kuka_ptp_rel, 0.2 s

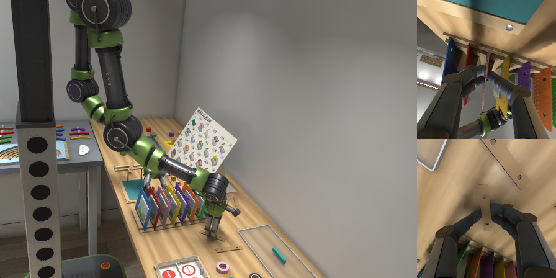R joints 35 4 70 41 -72 88, 446 -394 822, -1 -1 -100, -71 -70 1, 16, tips 0 -17 146, 12 16 147, -12 16 147. L joints -49 -10 75 16 -9 -119, 293 -170 855, -14 -84 -53, 97 -2 -23, 0, tips 0 8 146, 12 -8 147, -12 -8 147. Torso joints 803. Base. Camera -90 -1306 1629, 42 82 -39, 91 -40 12

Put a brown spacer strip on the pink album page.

R: PTP_REL {A1 0.05, A2 0.11, A3 -0.18, A4 0.01, A5 0.02, A6 -0.09}
R: GRIP(16.2)
L: SET_thumb({thumb_x 0.0, thumb_y -6.8, thumb_z -3.6})
L: SET_index({index_x 0.0, index_y 6.7, index_z -3.4})
L: SET_middle({middle_x 0.0, middle_y 6.1, middle_z -2.8})
